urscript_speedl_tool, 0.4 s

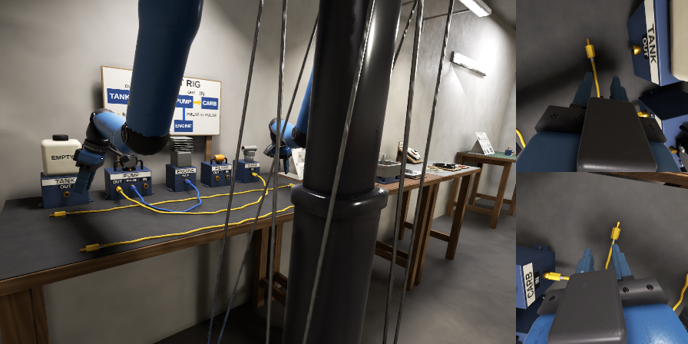R 133 261 1301, 19 94 29, 83 0 -55, 36. L -540 260 843, -33 94 -7, -21 0 98, 36. Base. Camera 1206, 1 21 98, 100 -6 0

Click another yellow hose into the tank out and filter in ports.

speedl(in_tool([0.029, 0.066, 0.040, -0.29, 0.01, 0.79]), a=5) # right
rq_move(158) # right
speedl(in_tool([0.054, -0.045, 0.051, 0.25, 0.02, -0.71]), a=5) # left
rq_move(158) # left
set_base([0.000, 0.000, 0.000])
